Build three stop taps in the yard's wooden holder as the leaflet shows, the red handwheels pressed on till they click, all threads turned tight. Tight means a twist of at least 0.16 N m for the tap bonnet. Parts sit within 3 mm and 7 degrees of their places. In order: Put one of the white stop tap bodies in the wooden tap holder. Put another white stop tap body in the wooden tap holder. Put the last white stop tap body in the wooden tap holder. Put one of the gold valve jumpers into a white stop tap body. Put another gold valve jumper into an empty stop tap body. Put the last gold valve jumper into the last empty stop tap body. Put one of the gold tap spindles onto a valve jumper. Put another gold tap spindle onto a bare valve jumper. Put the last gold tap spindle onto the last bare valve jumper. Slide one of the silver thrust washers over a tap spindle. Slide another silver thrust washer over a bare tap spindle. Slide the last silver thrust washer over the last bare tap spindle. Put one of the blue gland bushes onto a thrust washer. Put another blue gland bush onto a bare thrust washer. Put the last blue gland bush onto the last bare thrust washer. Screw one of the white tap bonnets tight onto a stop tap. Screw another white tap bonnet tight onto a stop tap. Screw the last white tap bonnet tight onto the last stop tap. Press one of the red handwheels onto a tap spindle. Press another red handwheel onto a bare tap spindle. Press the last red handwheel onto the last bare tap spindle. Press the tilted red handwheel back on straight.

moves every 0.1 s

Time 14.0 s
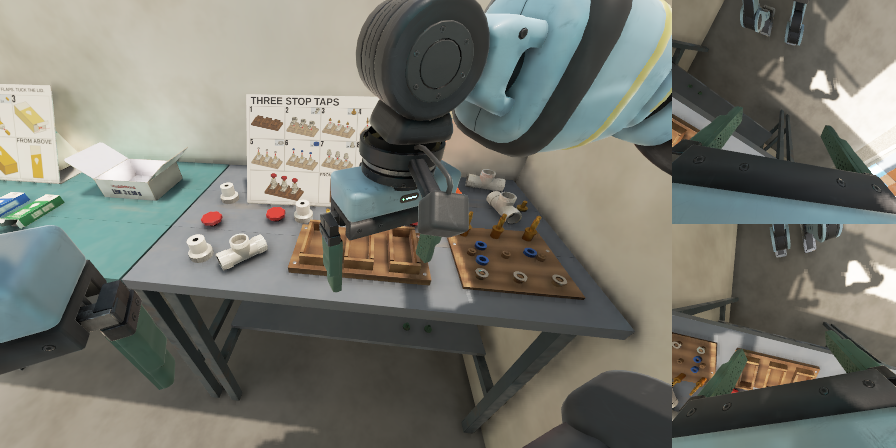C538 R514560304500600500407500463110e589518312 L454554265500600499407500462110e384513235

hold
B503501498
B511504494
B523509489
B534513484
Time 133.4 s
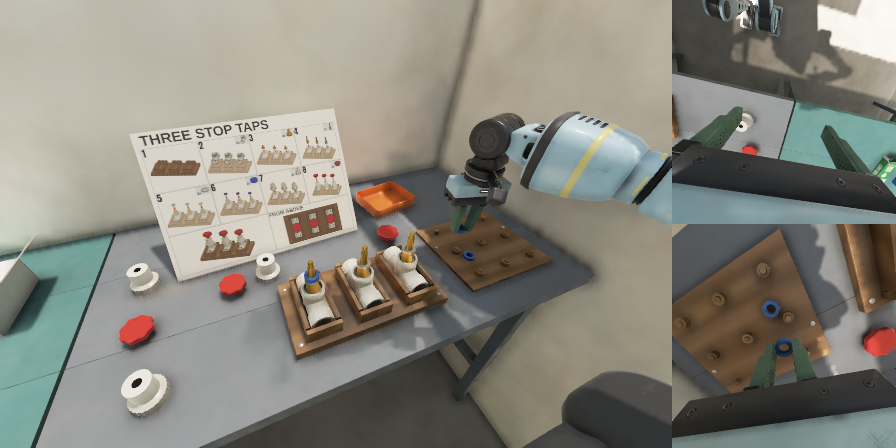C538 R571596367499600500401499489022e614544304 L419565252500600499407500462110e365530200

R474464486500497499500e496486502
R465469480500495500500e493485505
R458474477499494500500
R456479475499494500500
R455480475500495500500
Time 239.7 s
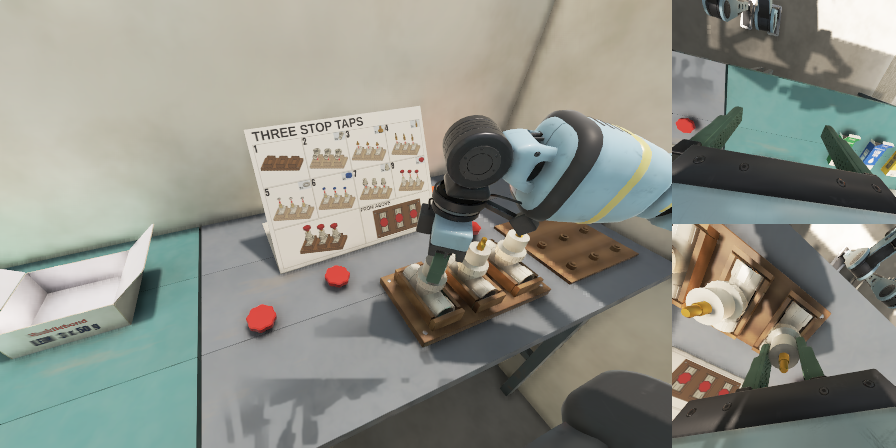C538 R543588328500600500457501410034e614542303 L419565252500600499407500462110e365530200

R499500500499554500500
R500500500499554501500
R500500499500554501500e501497499
R500500499500554500500
R500500500500553500500
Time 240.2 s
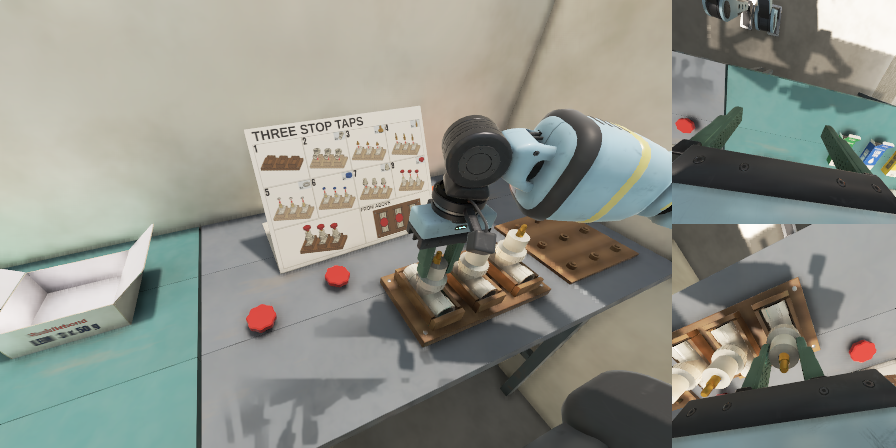C538 R543588327501600500401501488034e614542304 L419565252500600499407500462110e365530200

R500500500500553500500
R500500500500554500500e502496499
R499500500500554501500
R500500500500554501500
R500500500500553500500
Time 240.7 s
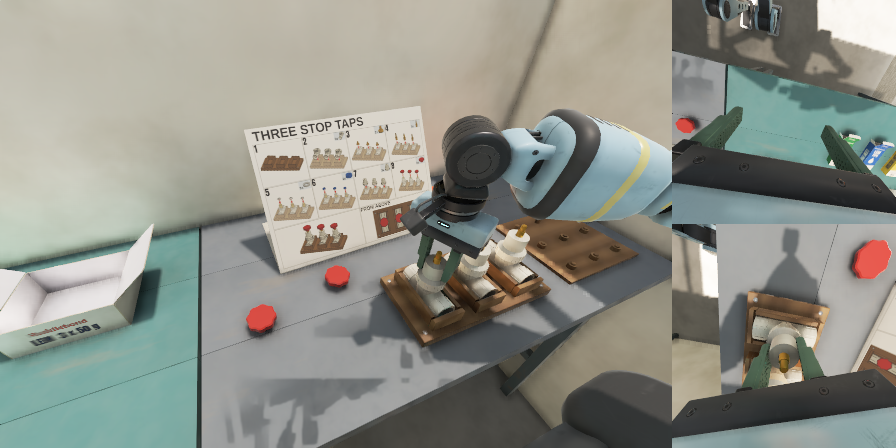C538 R543588327500600499436501577034e614541303 L419565252500600499407500462110e365530200

R500500500500554500500
R499500500501554500500e500499500
R500500500501542500500
R500500500500520500500
hold
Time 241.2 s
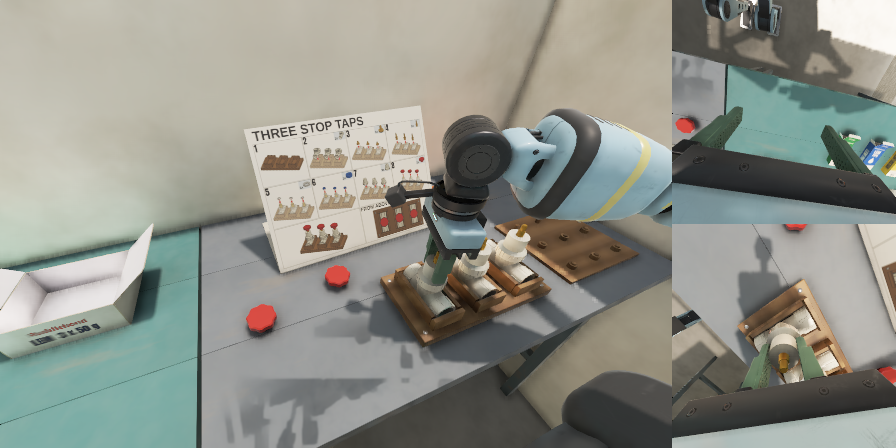C538 R543588327500600499499501600034e614541303 L419565252500600499407500462110e365529200

hold
R500500500501500500512
hold
hold
hold
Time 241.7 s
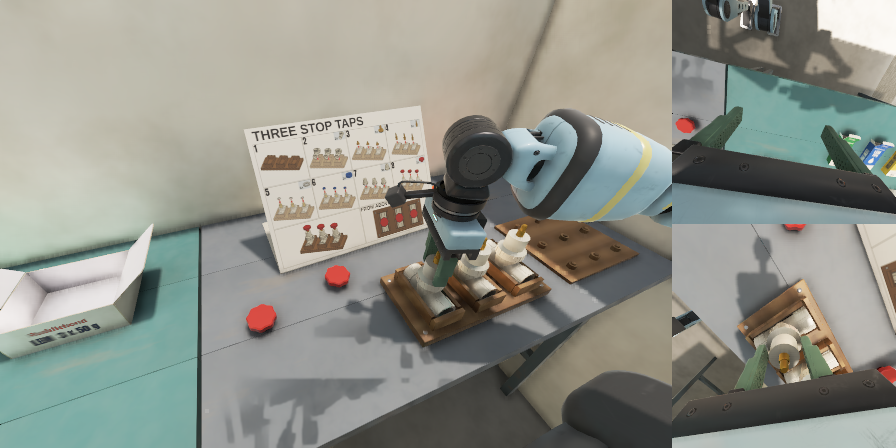C538 R543588327500600500499500600046e614541303 L419565252500600499407500462110e365529200

R500500500500496500500
R500500500500477500500
R500500500500458500500e500499500
R500500500500448500500
R500499500500446500500
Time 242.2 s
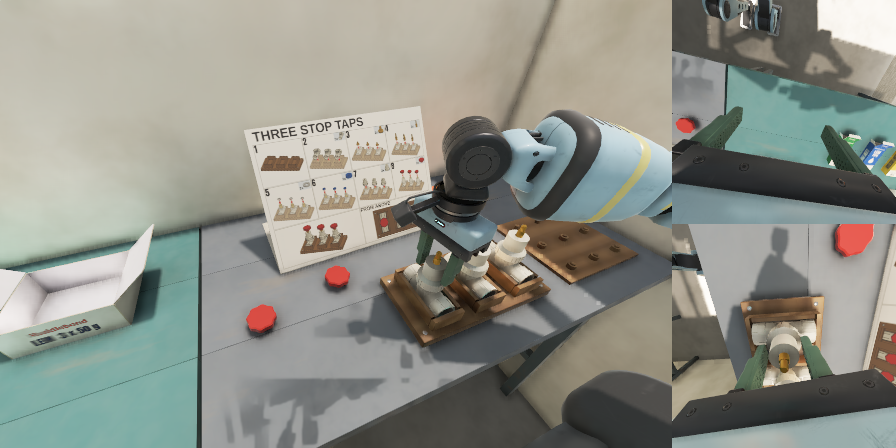C538 R543588328500600500441500580046e614541303 L419565252500600499407500462110e365530200

R500500500500446500500
R500500500500447500500e500499500
R500500500500447500500
R500500500500446500500
R500501500500447500500
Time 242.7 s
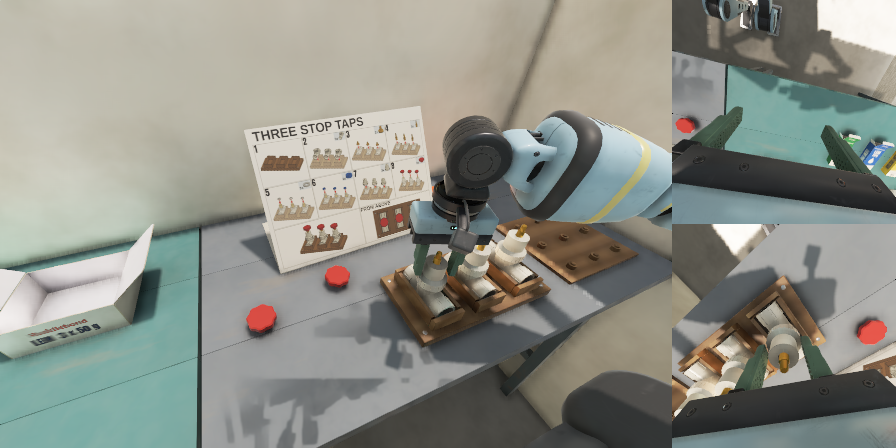C538 R543588327500600500400500494046e614542303 L419565252500600499407500462110e365530200

R500500500500447500500e500499500
R500500500500446500500
R500500500500447500500
R500500500500447500500
R500500500500446500500e500497500
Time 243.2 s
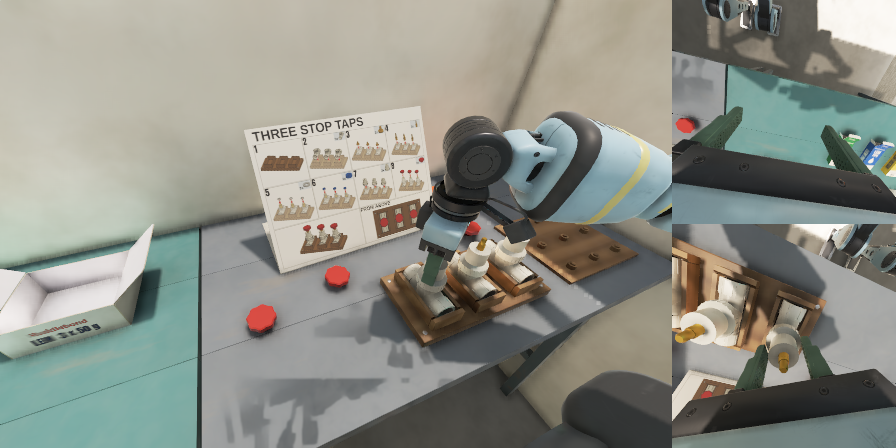C538 R543588327500600500451499413046e614543303 L419565252500600499407500462110e365530200

R500500500501446500500
R500499500501447500500
R500500500500447500500
R500500500500447500500
R500500500500447500500e500500500
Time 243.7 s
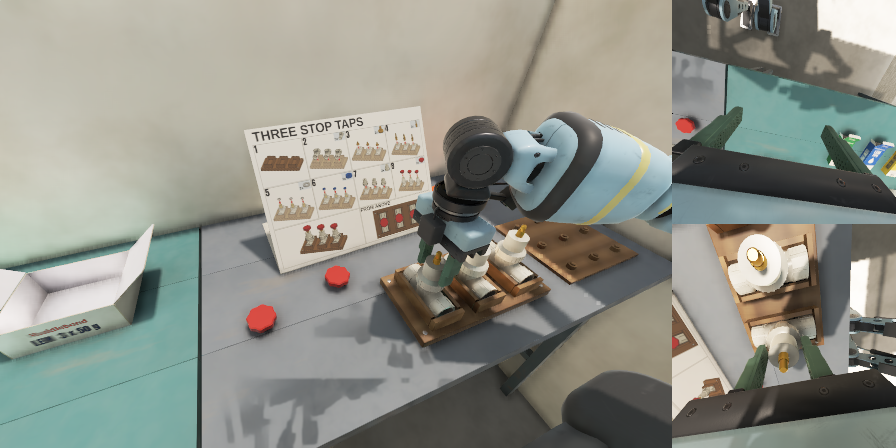C538 R543588327500600500547500412046e614543303 L419565252500600499407500462110e365530200

R500500500500446500500
R500500500500446500500
R500501500501447500500
R500500500501447500500e500499500
R500500500500446500500
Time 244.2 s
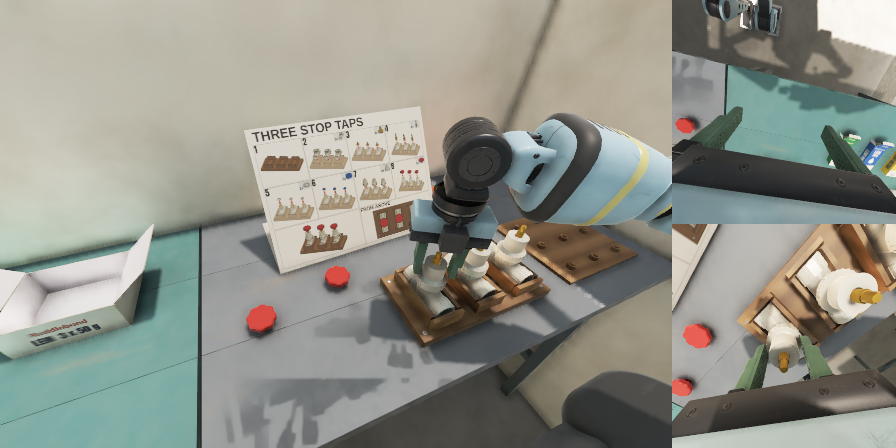C538 R543588327500600500600500492046e614543303 L419565252500600499407500462110e365529200

R500500500500447500500
R500500500500446500500e500499500
R500500500500446500500
R499500500500450500500
R500500500500469500500
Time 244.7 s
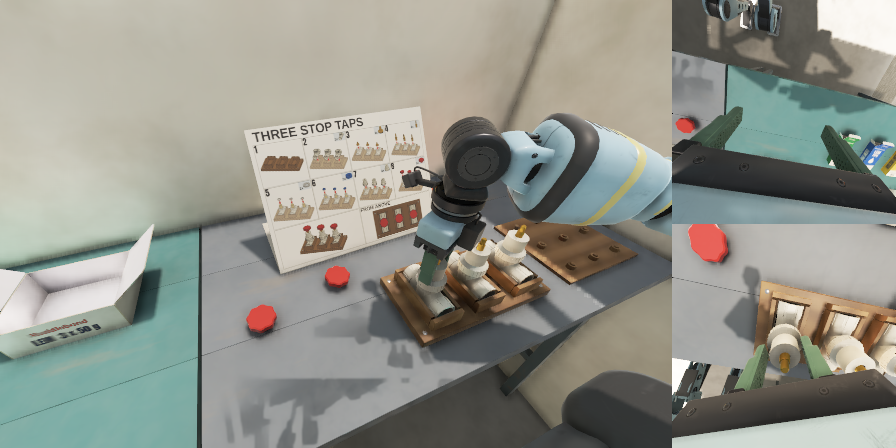C538 R542588328500600499565500576046e614544304 L419566252500600499407500462110e365530200

R500500500500489500500
hold
hold
R500500500500500500460
R500500500500500500460
R500500500500500500460
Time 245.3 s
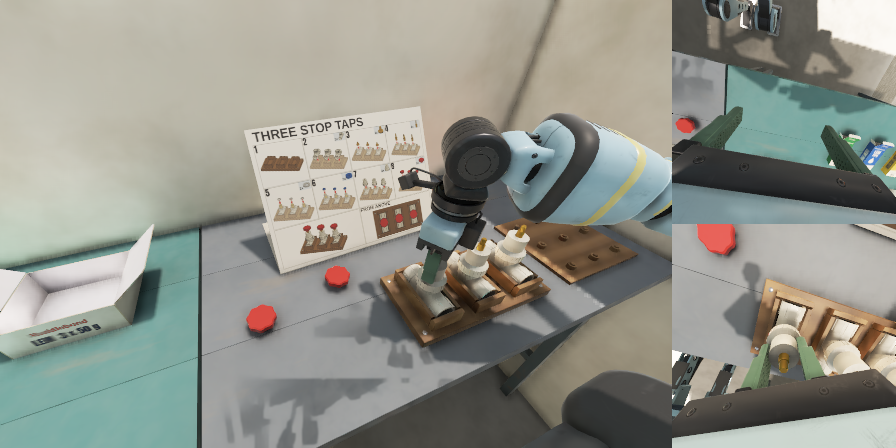C538 R542588328500600499562500578035e614544304 L419566252500600499407500462110e365530200

hold
R500500500500504500500
R500500500500523500500
R500500500500544500500e502496499
R500500500500554500500
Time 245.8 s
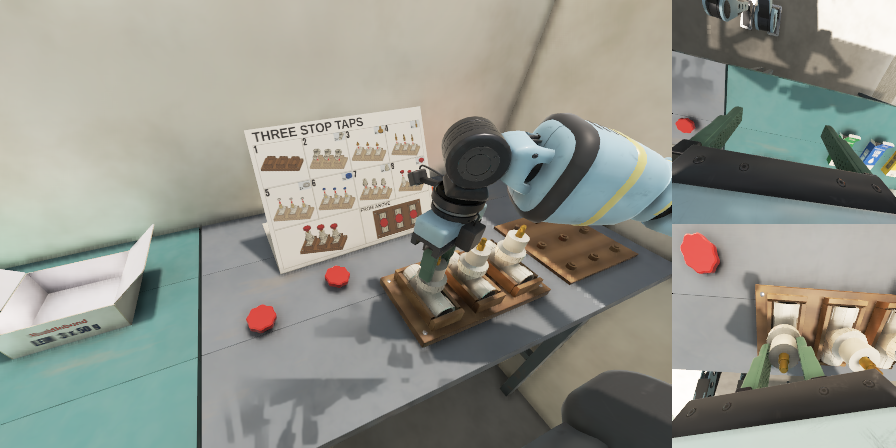C538 R542588328500600500584500554034e614543304 L419565252500600499407500462110e365530200

R500500500500555500500
R500500500500555500500
R500500500499556500500
R500500500499556500500e500497500
R499500500500555500500
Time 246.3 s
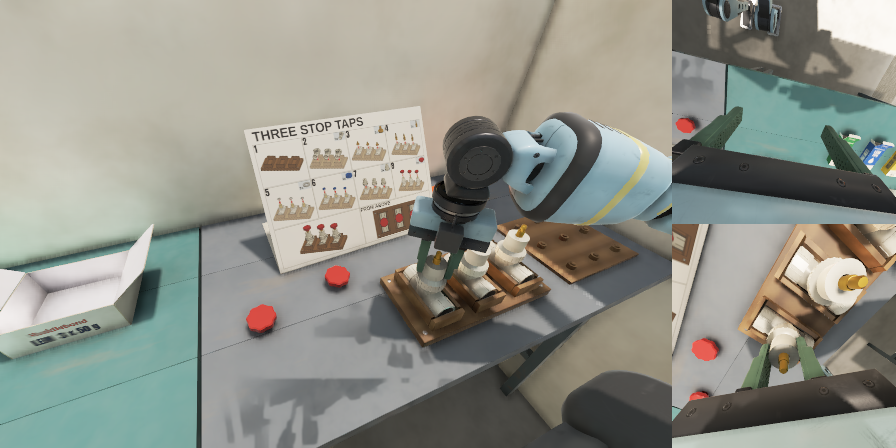C538 R543588328500600500589500455034e614543303 L419565252500600499407500462110e365530200

R499500499500556500500
R500500499499556500500
R500500500499555501500e499497500
R500500500499555501500
R499500500499555500500
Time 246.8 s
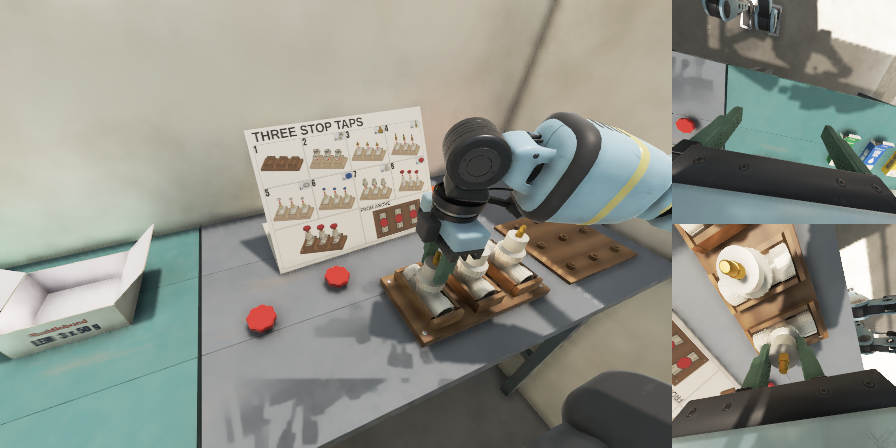C538 R543589328500600500517500402034e614543303 L419566252500600499407500462110e365530200

R499500500500556500500
R499500500500556500500e501499500
R500500500500556501500
R500500500500556501500
R500500500500555501500e501497499
